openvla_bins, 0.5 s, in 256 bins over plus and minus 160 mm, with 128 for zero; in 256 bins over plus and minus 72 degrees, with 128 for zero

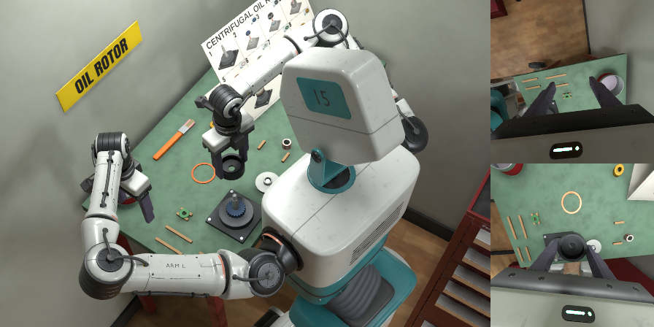R -36 4 1550, 3 56 83, 76 -55 35, 70. L -276 111 1480, 4 57 82, -79 -48 38, 86. Base. Camera 2276, -4 -57 -82

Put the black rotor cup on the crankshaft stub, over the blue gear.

133 172 101 128 128 128 120 128 128 128 128 128 128 171 128 128 128
